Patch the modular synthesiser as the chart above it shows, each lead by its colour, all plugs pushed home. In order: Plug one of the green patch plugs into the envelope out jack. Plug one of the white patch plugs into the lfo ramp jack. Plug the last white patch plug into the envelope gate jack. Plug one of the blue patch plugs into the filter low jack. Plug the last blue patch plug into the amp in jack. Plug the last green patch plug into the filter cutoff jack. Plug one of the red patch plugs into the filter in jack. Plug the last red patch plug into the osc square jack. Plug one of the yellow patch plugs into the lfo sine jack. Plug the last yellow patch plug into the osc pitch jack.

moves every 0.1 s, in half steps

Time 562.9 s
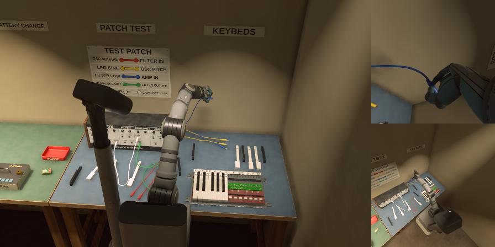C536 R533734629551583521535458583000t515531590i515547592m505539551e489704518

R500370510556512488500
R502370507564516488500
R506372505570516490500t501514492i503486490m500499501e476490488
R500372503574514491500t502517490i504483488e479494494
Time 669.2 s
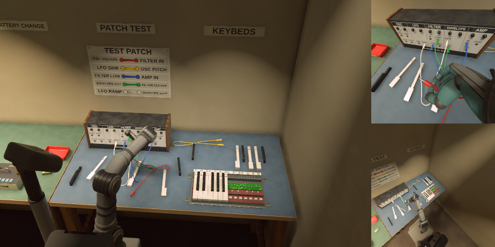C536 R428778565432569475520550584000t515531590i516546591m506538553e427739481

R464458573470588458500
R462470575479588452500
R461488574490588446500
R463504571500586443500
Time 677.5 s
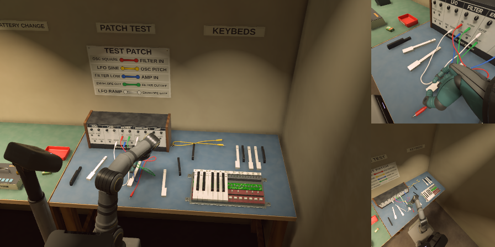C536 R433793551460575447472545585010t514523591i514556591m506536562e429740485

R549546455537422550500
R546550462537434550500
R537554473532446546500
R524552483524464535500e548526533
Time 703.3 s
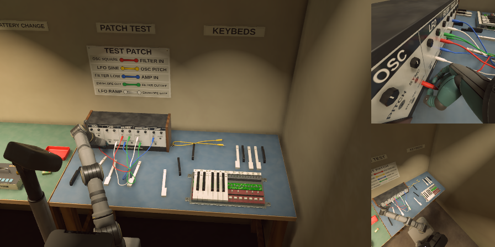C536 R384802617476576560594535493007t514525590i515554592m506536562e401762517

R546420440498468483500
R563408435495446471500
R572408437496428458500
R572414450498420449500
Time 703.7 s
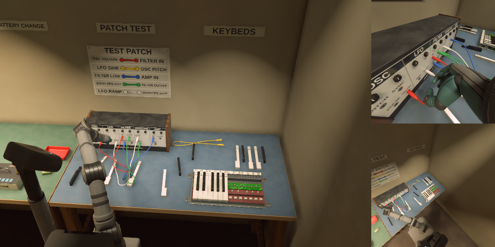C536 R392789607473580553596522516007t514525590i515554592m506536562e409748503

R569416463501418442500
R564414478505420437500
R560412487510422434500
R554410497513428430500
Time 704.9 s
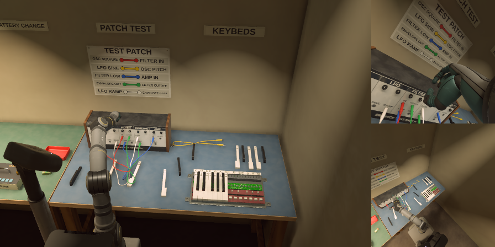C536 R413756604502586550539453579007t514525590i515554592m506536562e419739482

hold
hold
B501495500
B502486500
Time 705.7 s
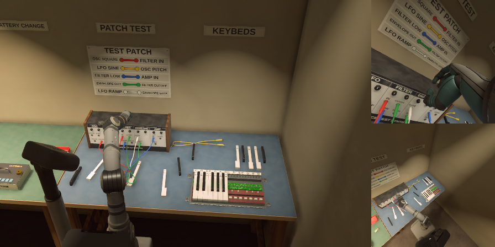C536 R429756605502586550540453579007t514525590i515554592m506536562e433739483

B509440499
B510434500
B510430500
B510428500
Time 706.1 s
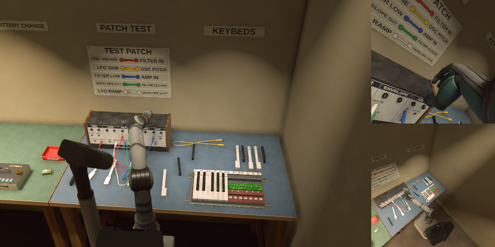C536 R457756607502586550540453579007t514525590i515554592m506536562e459739485

B510427499
B510428500
B510431500
B509436500
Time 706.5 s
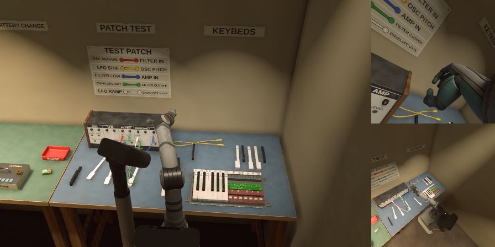C536 R486756609502586550540453579007t514525590i515554592m506536562e488739487

B508441499
B507448499
B506457500
B505467500
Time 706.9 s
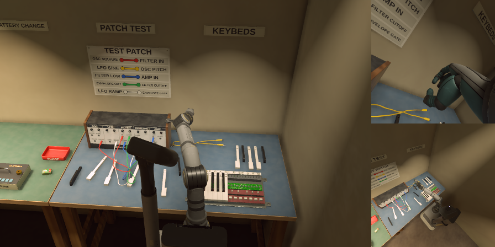C536 R506756610502586550540453579007t514525590i515554592m506536562e510739488

B504477500
B502488500
hold
hold
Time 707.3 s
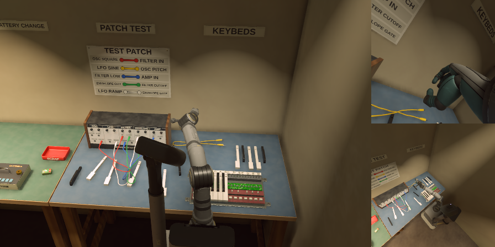C536 R510756611502586550540453579007t514525590i515554592m506536562e516739489

hold
hold
R506502502498500499500
R523514503495498491500
R548528508486494479500
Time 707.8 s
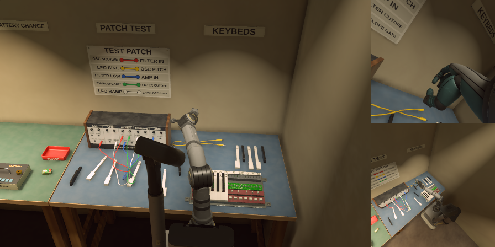C536 R511757611503587550539453579007t514525590i515554592m506536562e516739489

R582550510478488464500
R608568516468482451500
R626582525463474441500
R629592538458470438500
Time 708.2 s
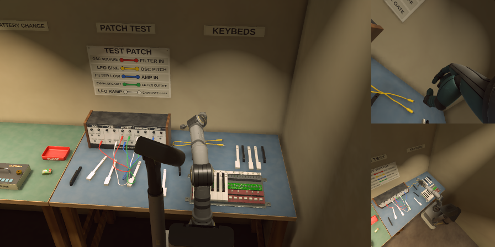C536 R527767613521590537521459589007t514525590i515554592m506536562e517740493

R621596560457464439500
R608598580455462441500
R594598600459460446500
R578598607465462451500
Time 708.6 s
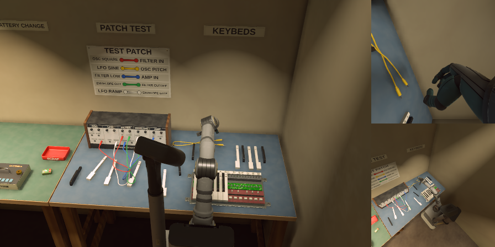C536 R546782624545586522491480598007t514525590i515554592m506536562e523747510

R563596597472466462500
R547590579477472471500
R529576550484482482500
R515558525490490490500
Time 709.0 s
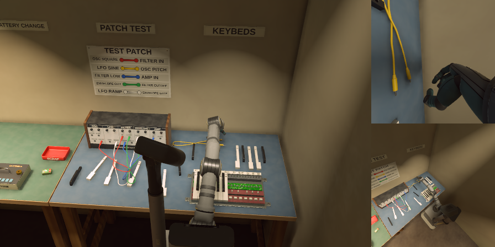C536 R555797638557580518472498596007t514525590i515554592m506536562e529764527

R505534509
hold
hold
hold
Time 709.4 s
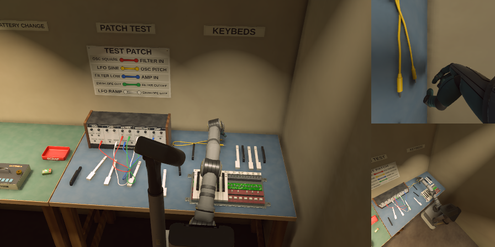C536 R556802639559579518470500596007t514525590i515554592m506536562e529766529

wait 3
R492512504500498500500
R484524507
R477538510500496500500
R477542512
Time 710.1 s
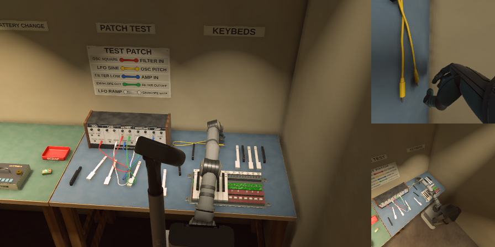C536 R554804640559579518470500595007t514525590i515554592m506536562e528766529

R481546511501496498500
R485546509
R492544504
R496538502502498501500
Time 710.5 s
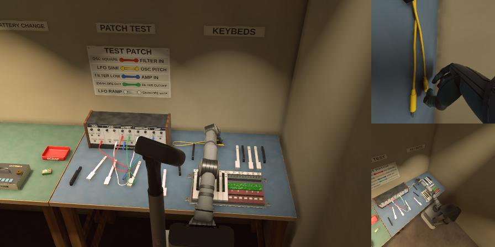C536 R551812642559578520468500595007t514525590i515554592m506536562e527768530

hold
R500512500
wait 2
Rt501502500i500497500
Rt500504500i500495500
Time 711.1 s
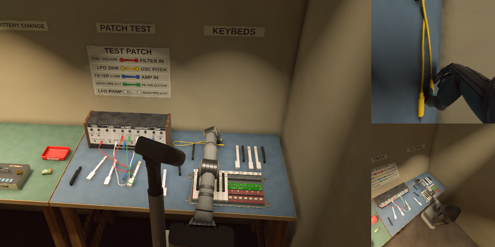C536 R550815642558579521467499594007t514525590i515554591m506536562e527768530

hold
Ri501495500
Ri501495500
Rt501502500i501495500
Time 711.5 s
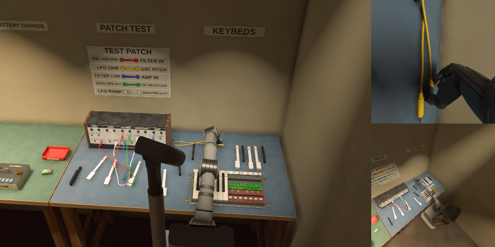C536 R550815642558579521467499594002t514529590i515550592m506536562e527768530

Rt501503500i501494499
Rt501504497i501494496
Rt502515490i503484488m500500498
Rt504524481i506477480m500500497
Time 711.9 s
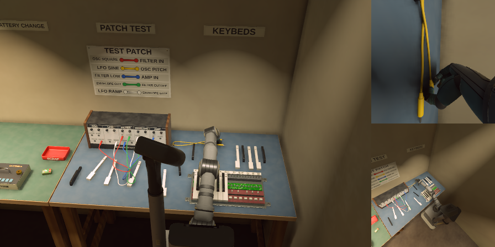C536 R550815642558579521467499594000t515529590i516548591m506536562e527768530

Rt505527478i506476478
Rt505528478i506475478m500500497
Rm500500497
Rt505527477
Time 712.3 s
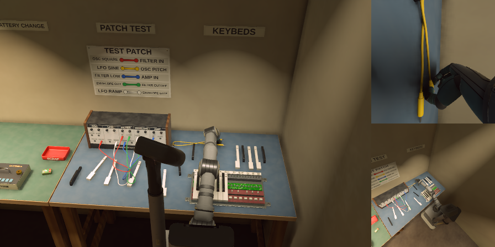C536 R550815642558579521467499594000t515530591i516548592m506536558e527768530

Rt505527476m500500497
hold
hold
R503502500m500501498
R503500500
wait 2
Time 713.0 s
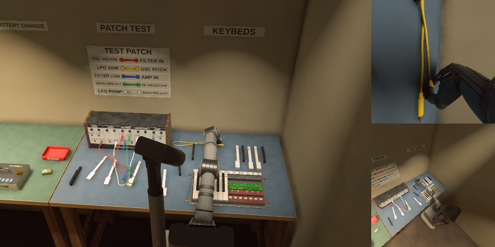C536 R550815642558579521467499594000t515530591i516548592m506537553e527768530

R500478500
R496454499
R484416497503502500500t504526477i506475479m500501499
R471390492507504498500t504523481i505478483m500501498
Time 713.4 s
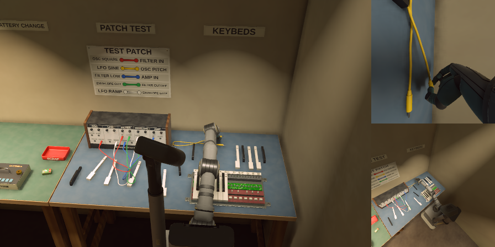C536 R549807641558579521468499595000t515530591i516548592m506538553e527767530

R458372489517508498500t503519485i504481487
R452362487527514499500t502516488i503485490m500500498
R452366487537520499500t502514490i503486492
R452374487546524501500m500500501
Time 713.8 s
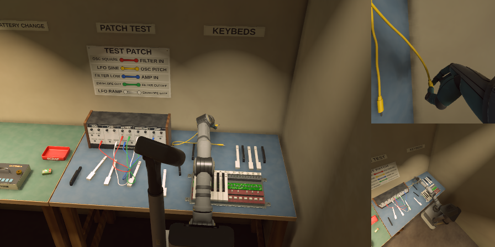C536 R541785640561574528475485596000t515530591i515548592m506538551e521759525

R459394487546522501500
R468416489542520503500
R482446493527512501500
hold
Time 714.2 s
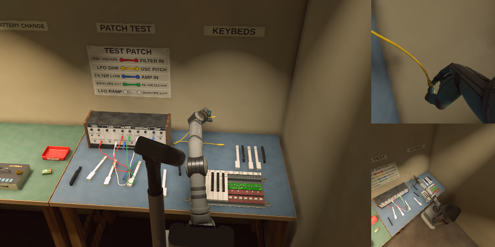C536 R536772638563568537485464592001t515530590i515548593m506538552e513754519

R498490499504502501500t502515490i503485489
Rt502518488i504482487
Rt503521486i505480484
Rt504523483i505478481
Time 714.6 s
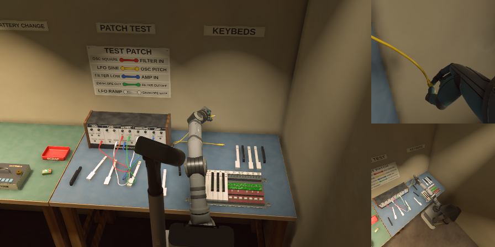C536 R536771638563568537486463592000t514530590i516548593m506538552e512753518

R502500501t505525481i506476478
Rt506527478i507474475
R502494501e504494501
R500484500e506482499
R501468498i507474474e504468498
R501454498e501456498
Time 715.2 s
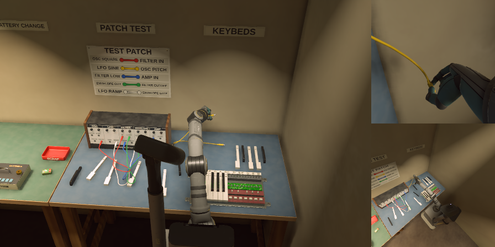C536 R536769638563568537486463592000t513531590i515548593m506538552e513751518

R503442500e500450500
R502434501e502446501
R502434501t505524481i506475478e502444501
R500436500t505520485i505478482m500500499e502442501
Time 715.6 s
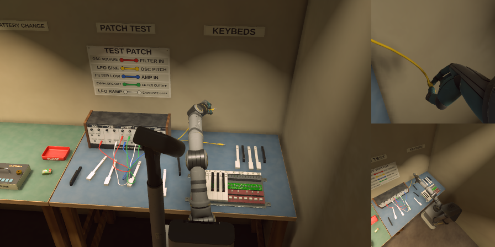C536 R536759638563568537486463592000t513531590i515548593m506538552e513743518

R503440500t504517488i504481485e501442498
R503440500t503513492i503485489e501442498
R503442500e500442500
R500442500m500500501e500442500
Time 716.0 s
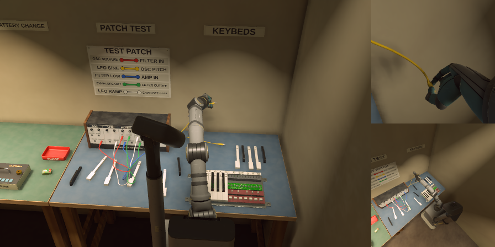C536 R536751638563568537486463592000t514531590i516548593m506538551e513733518

R500442500e500442500
R500444500e500442500
R503444500e500442500
R503444500e500442500
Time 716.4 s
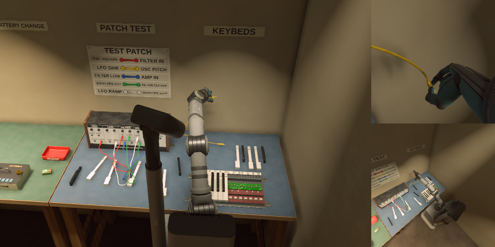C536 R536740638563568537486463592000t514530590i516548593m506538552e513724518

R503442500e500442500
R500442500e500442500
R500442500e500442500
R500444500e498442499
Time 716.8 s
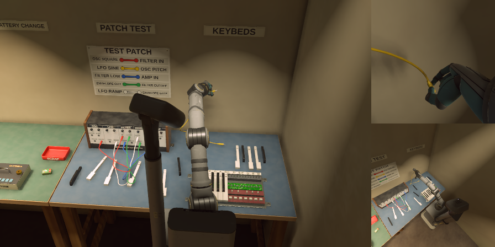C536 R536731638563568537486463592000t514530590i516548593m506538552e513714518

R503450500e498442499
R503462500e497450497
R503476500e498466499
hold
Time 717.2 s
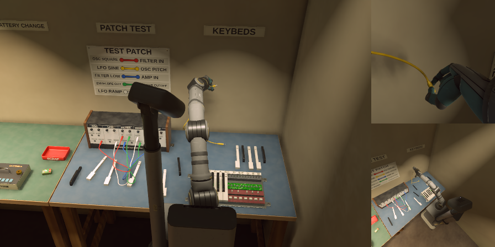C536 R536724638563568537486463592000t514530590i516548593m506538552e513706518

hold
hold
hold
hold
R503494497
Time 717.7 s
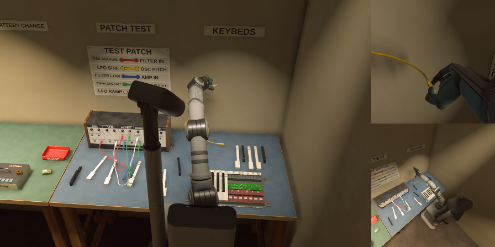C536 R536724638563568537486463592000t514530590i516548593m506538552e513705518

R509476489501500498500
R516452480501498498500
R526424467503496497500
R534404458505496497500
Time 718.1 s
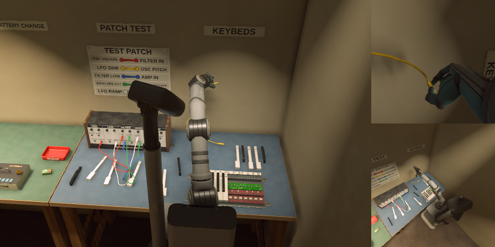C536 R538718636564567538485463592000t514530590i516548593m506538552e514703516

R538392453508496493500
R539390452511498493500
R542388454513498493500
R544390456516498493500
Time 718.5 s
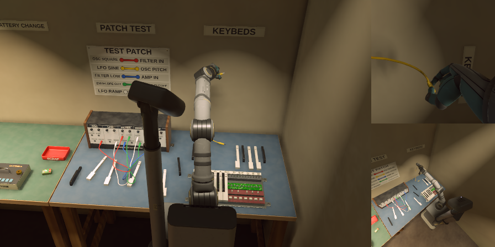C536 R544700628565563543482459589000t514530590i516548593m506538552e517698509

R551390459518500491500t504513492
R555392464519500489500
R561396472524502486500
R569400479531502484500
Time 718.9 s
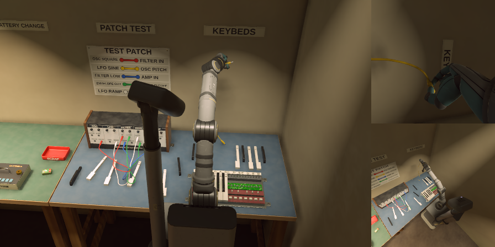C536 R553682623568554549479450584001t515530590i516548592m506538552e520696504

R573404487535504482500
R564406490535502482500
R527408483529502487500
R482408468523498493500
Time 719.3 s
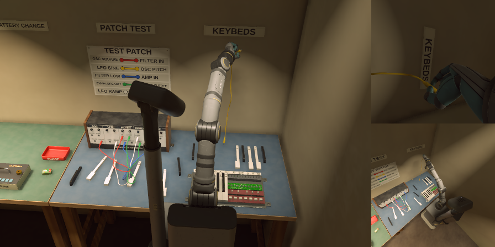C536 R563666621573538557475438574001t517530590i516547592m506538552e522696504

R443414453520496498500
R420424446517492501500t501517490i504484488
R410436445515490504500
R405442446512488504500t500514492i503486490
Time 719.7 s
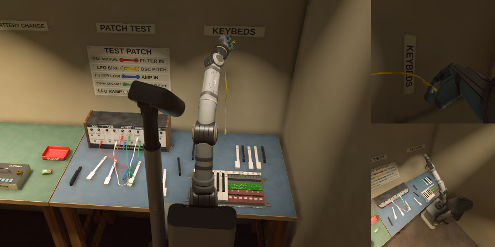C536 R552653613571531563472430566001t517530590i515547592m506538552e518693497

R402446446511488506500
R398450448509486508500
R395458451508484509500
R392468456507482511500
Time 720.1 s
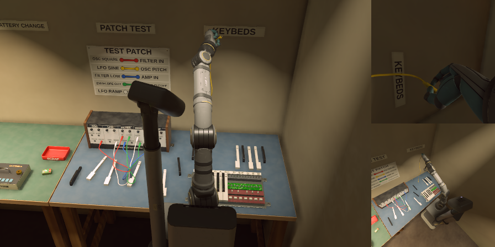C536 R535644604565530570470426560001t516529591i516547592m506538552e517691489

R388482461504480511500
R384494468501480511500
R384508475497478510500
R383522485492476509500
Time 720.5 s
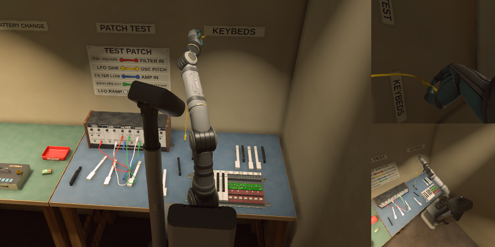C536 R516643598555533577468423555001t516529591i516547592m506538552e516690484

R387536493486474504500
R389548500482472501500
R394558507475470495500
R397564509474470491500
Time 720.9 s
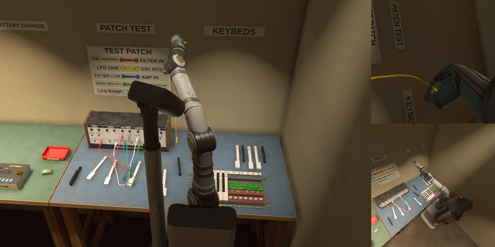C536 R497650597543540581461428557001t516529591i516547592m506538552e515690483

R403570509469468488500
R407574504467468486500t501517490i504484488
R413580496466468485500t500516491i503485489
R418586490464468484500t501518488i504482486
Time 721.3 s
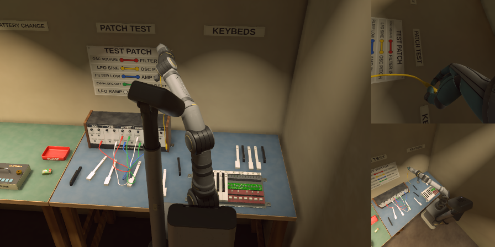C536 R480662598532552579445442560001t516529591i515547592m506538552e513690485

R427592482464468484500t502521486i505480484
R435596473464470484500t503523483i505478481
R446598462463472483500t504526480i506477478
R457600455461474481500t505528476i506475475
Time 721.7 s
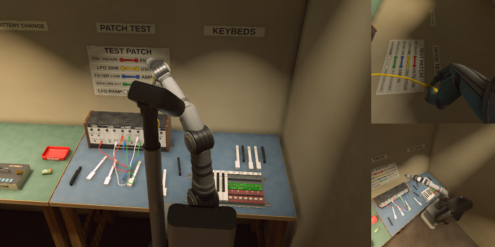C536 R468678594525564573430460559001t514529591i516547592m506538552e513690484

R468602448458474479500
R476602444454474478500t506530474i507474476
R481600441452474477500t505524481i505478481
R485596442452474477500
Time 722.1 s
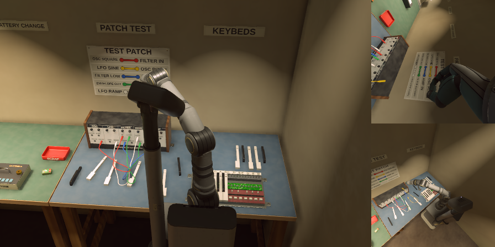C536 R463695584524577559418484555000t514536589i517542589m506538552e514690482

R491576454461480481500t506525479i506477479
R496544473t505522483i505481483
R500518490488496496500t504515490i503487490m500499501
Rt504498503i499505503m500499504
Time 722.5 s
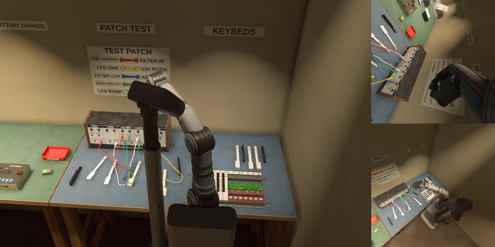C536 R462705578526584548413500549000t510542586i518534585m506538552e513690482

Rm500499506
Rt504496503i500507504m500499506
Rt504497502i500505502m500499505
R502500501t504497501m500500504
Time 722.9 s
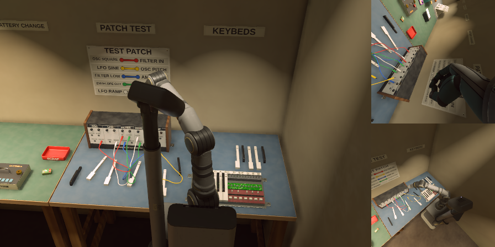C536 R462705578526584547413500549000t510539589i517540590m506536559e513690483

Ri501504502
Rt503498500i501503501m500500501
Rt503497501i501504502
Ri501503501
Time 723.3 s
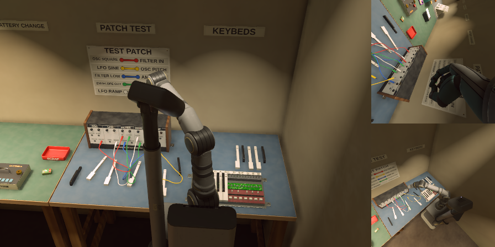C536 R462706578526584547413500549000t510538589i518541590m506537562e513690483

Rt503498500m500500499
Rt502500499i500500499m500500498
R503506500t501501499m500500497e500506500
R503516500t502505498i501496498e500518500
